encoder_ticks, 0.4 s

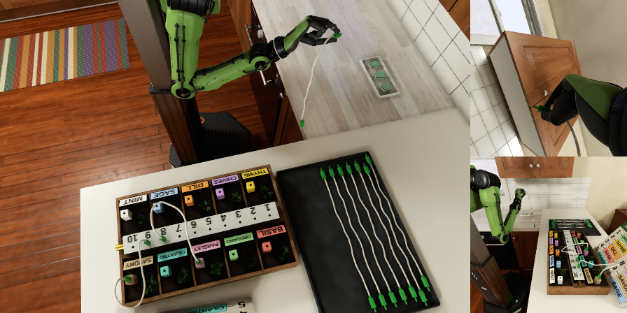R joints -17 3 137 1 -28, 466 -173 1284, 96 -27 -3, 14 42 90, 0, tips 17 36 124, 17 59 125, 7 45 63, -10 43 55. Torso joints 876. Base. Camera 216 -874 1934, -3 43 -90, 100 3 -2
1857,2078,3609,2057,1729,0,17,36,124,17,59,125,7,45,63,-10,43,55,876,0,0,2048

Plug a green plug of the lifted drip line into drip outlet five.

1708,2069,3606,2178,1720,0,18,54,118,19,42,119,7,44,63,-10,43,55,876,0,0,2048
